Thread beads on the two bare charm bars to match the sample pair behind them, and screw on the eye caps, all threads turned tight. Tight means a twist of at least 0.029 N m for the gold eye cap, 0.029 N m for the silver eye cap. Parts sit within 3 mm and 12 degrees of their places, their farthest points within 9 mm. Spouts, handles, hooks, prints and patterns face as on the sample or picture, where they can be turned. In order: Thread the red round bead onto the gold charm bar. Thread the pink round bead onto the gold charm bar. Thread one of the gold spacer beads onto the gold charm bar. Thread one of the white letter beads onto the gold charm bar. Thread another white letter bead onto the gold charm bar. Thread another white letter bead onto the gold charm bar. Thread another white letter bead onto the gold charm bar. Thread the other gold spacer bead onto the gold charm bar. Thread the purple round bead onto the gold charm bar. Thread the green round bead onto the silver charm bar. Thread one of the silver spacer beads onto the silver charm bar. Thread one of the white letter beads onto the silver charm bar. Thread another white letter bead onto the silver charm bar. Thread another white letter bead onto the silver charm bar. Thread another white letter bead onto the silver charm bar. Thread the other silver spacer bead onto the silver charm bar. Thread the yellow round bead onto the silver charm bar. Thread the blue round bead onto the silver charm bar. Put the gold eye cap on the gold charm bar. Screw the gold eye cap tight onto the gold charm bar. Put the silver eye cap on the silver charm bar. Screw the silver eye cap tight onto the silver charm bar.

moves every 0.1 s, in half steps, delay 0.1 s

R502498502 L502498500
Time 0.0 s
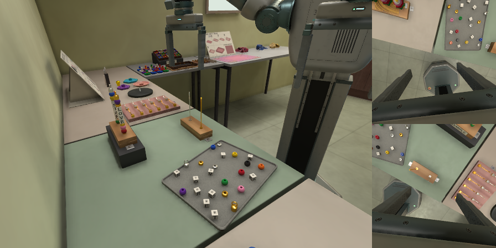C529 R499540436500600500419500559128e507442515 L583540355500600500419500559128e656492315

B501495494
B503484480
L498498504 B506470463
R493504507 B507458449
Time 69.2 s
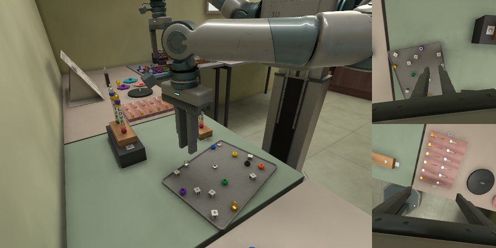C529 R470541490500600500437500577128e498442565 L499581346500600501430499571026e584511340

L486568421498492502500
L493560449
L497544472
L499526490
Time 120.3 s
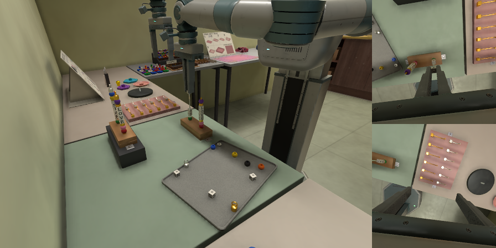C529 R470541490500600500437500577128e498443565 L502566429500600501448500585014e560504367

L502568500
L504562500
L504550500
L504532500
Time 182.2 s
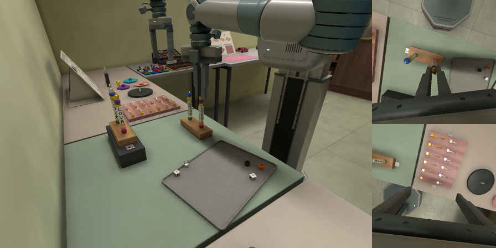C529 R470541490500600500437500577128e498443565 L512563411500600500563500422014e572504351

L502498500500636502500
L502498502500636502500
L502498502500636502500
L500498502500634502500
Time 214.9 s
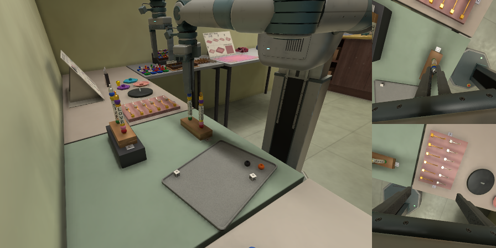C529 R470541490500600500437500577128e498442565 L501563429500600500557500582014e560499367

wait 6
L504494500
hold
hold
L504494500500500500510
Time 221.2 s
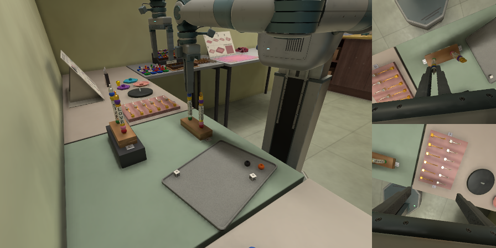C529 R470541490500600500437500577128e498442565 L502562429500600500512500401014e560498367

L504498500500638500500
L504498500500638500500
L504498500500638500500
L504498500500636500500
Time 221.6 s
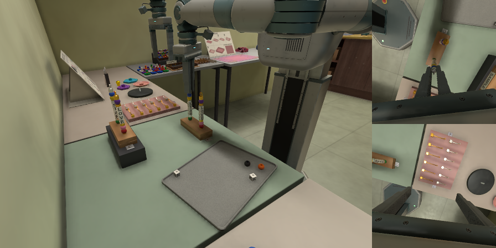C529 R470541490500600500437500577128e498442565 L502562429500600500434500424014e560499366

L504498500500636500500
L504498500500636500500
L504498500500638500500
L504498500500638500500
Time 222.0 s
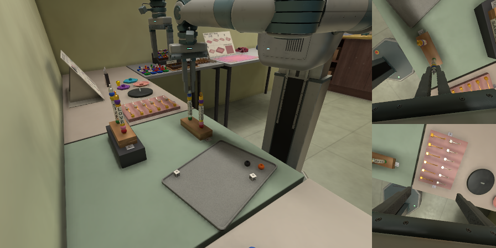C529 R470541490500600500437500577128e498442565 L502563429500600500400500507014e560499366

L504498500500638500500
L504498500500638500500
L504498500500638500500
L504498500500636500500
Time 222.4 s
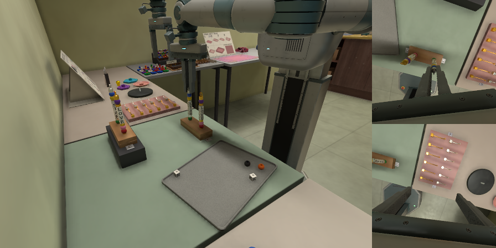C529 R470541490500600500437500577128e498442565 L502563429500600500430500572014e560499366

L502498500500636500500
L502498500500636500500
L504498502500638500500
L504498502500638500500
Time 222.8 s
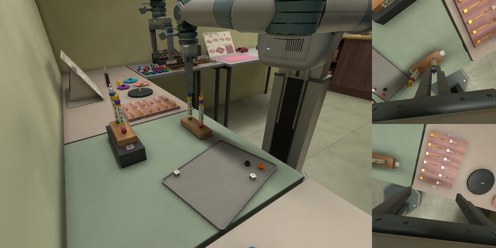C529 R470541490500600500437500577128e498442565 L502563429500600500516500599014e560499366

L504498500500614500500
L502498500500568500500
hold
L504498500500508500500
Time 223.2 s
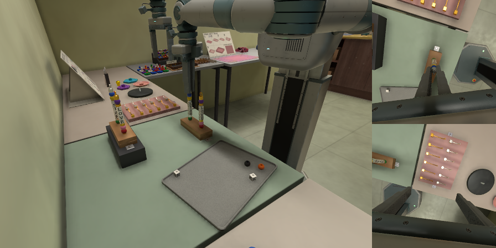C529 R470541490500600500437500577128e498442565 L502563429500600500561500579014e560499367

hold
hold
hold
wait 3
L502500502
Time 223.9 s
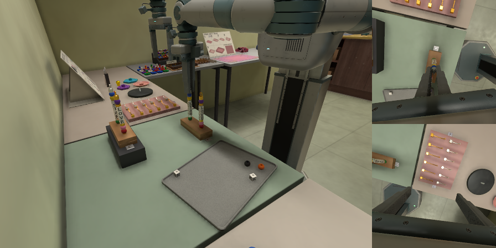C529 R470541490500600500437500577128e498442565 L502563429500600500562500578014e560499367

hold
hold
hold
L504500502502500500510
L504500502502500502507
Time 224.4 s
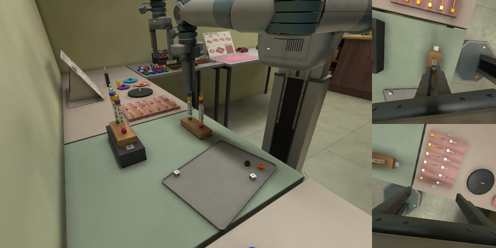C529 R470541490500600500437500577128e498442565 L502563429500600500562500578024e560499367

hold
hold
L502496498500476500500
L502498500500432500500
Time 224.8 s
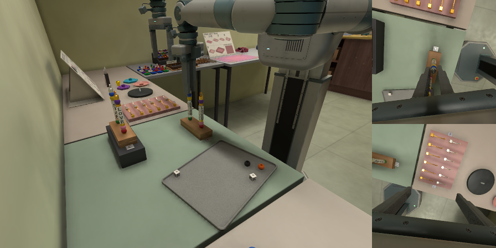C529 R470541490500600500437500577128e498442565 L502563429500600500556500583021e560499366

L502498500500394500500
L504498500500374500500
L504498500500368500500
L504498500500366500500
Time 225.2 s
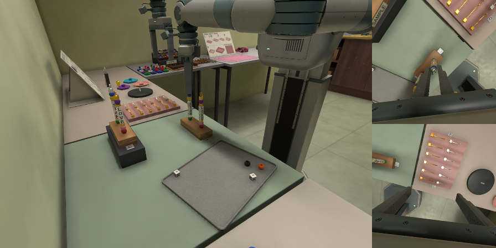C529 R470541490500600500437500577128e498442565 L502563429500600500495500600021e560499366

L502498500500366500500
L502498500500366500500
L502498500502364500500
L504498500502364500500
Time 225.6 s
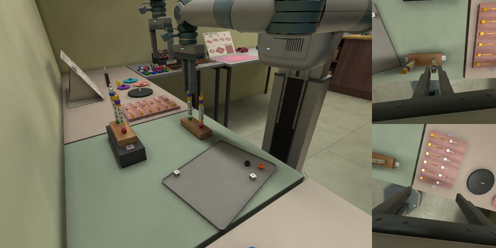C529 R470541490500600500437500577128e498442565 L502563429500600500424500565021e560499367

L504498500502366500500
L504498500500366500500
L502498500500366500500
L502498500500366500500e496510504
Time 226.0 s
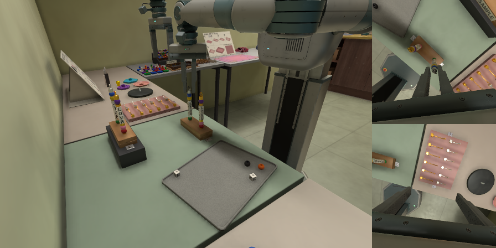C529 R470541490500600500437500577128e498442565 L502563429500600500402500480021e560498366

L502498500500366500500
L504498500500366500500
L504498500500364500500
L504498500500364500500
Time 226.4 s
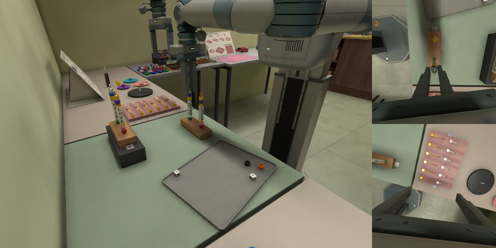C529 R470541490500600500437500577128e498442565 L502563429500600500439500421021e560499366

L504498500500366500500
L502498500500366500500
L502498500500366500500
L502498500500366500500
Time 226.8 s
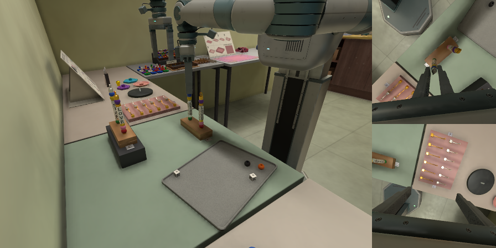C529 R470541490500600500437500577128e498442565 L502563429500600500525500403021e560499366

L504498500500366500500
L504498500500366500500
L504498500500366500500
L502498500500366500500
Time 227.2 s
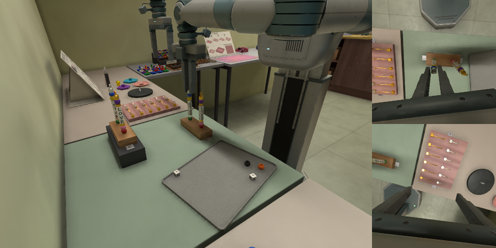C529 R470541490500600500437500577128e498442565 L502563429500600500587500452021e560499366

L502498500500364500500
L502498500500364500500
L504498500500382500500
L504498500500414500500
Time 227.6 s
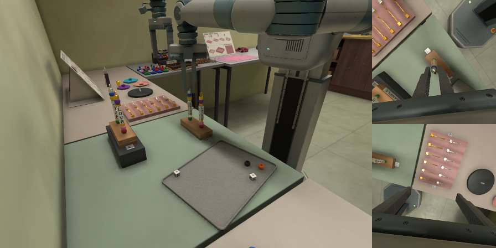C529 R470541490500600500437500577128e498442565 L502563429500600500598500519021e560499366

L504498500500448500500
hold
hold
L502498502500498500500
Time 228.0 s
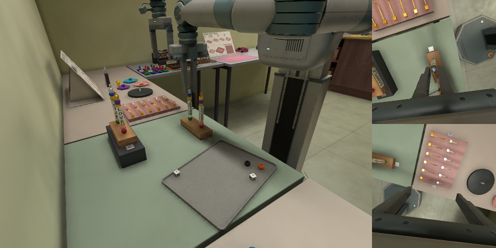C529 R470541490500600500437500577128e498442565 L502563429500600500591500540021e560499366

L502498502500500500487
hold
L504498500500500500500
L504498500
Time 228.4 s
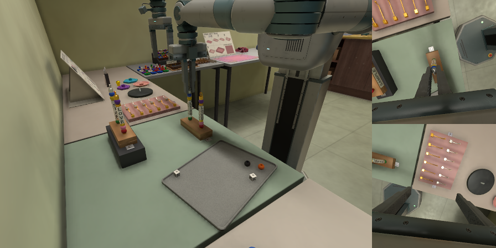C529 R470541490500600500437500577128e498442565 L502563429500600500591500541014e560499366

L504498500500524500500
L504498500500568500500
L504498500500608500500
L504498500500630500500
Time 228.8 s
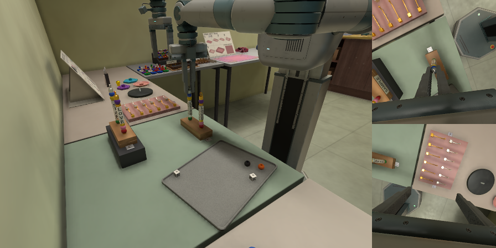C529 R470541490500600500437500577128e498442565 L502563429500600500600500509014e560499366

L504498500500636500500
L504498500500636500500
L504498500500636500500
L502498500500638500500
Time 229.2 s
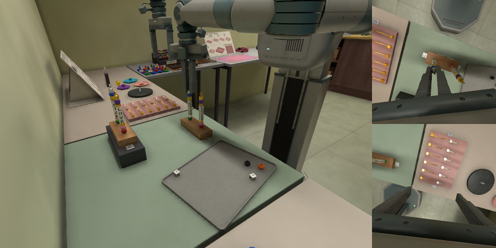C529 R470541490500600500437500577128e498442565 L502563429500600500568500426014e560499367

L502498500500638500500
L502498500500638502500
L504498500500636502500
L502498500502638502500
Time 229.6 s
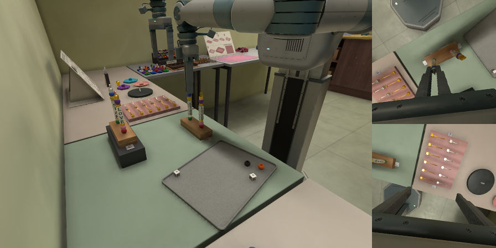C529 R470541490500600500437500577128e498442565 L502563429500600500491500400014e560499366

L502498500500638500500
L502498502500638500500
L504498502500636500500
L504498502500636500500
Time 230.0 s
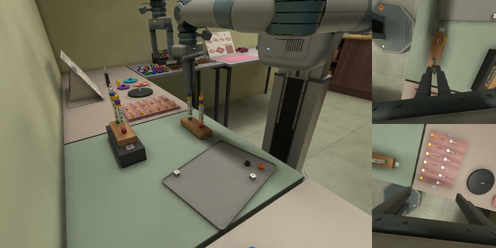C529 R470541490500600500437500577128e498442565 L502563429500600500421500439014e560499366

L504498502500638500500
L504498502500638500500
L504498502500638500500
L504498502500638500500
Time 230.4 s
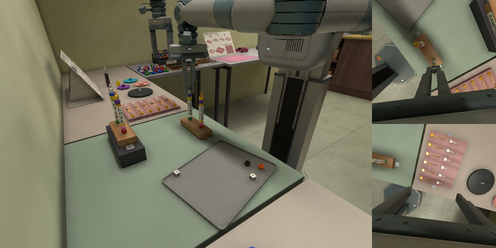C529 R470541490500600500437500577128e498442565 L502563428500600500402500518014e560499366

L504498502500638500500
L504498502500638500500
L504498502500636500500
L504498502500636500500
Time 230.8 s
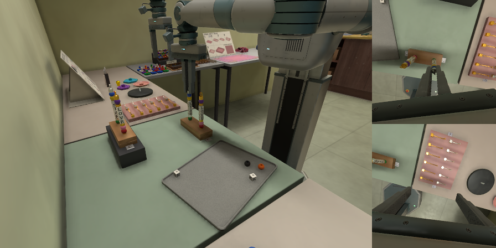C529 R470541490500600500437500577128e498442565 L501563429499600500446500584014e560499366

L504498502500638500500
L504498502500638500500
L504498502500638500500
L504498502500638500500
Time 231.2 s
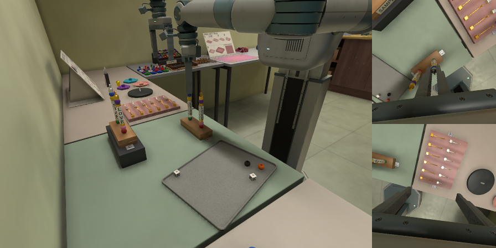C529 R470541490500600500437500577128e498442565 L501563429500600500516500599014e560499366

L504498502500612500500
L504498500500568500500
hold
L504498500500508500500
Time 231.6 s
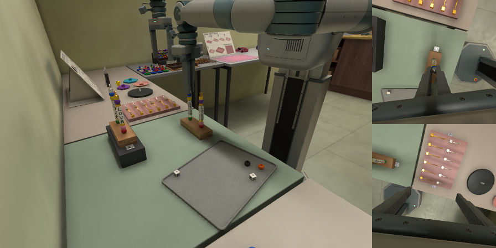C529 R470541490500600500437500577128e498442565 L501563429500600500562500579014e560499366

hold
hold
L504498500500500500510
L504498500500500500507
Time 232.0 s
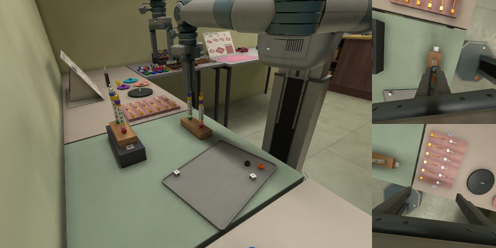C529 R470541490500600500437500577128e498442565 L502563429500600500562500578024e560499366

hold
hold
L504498500500474500500
L504498500500430500500
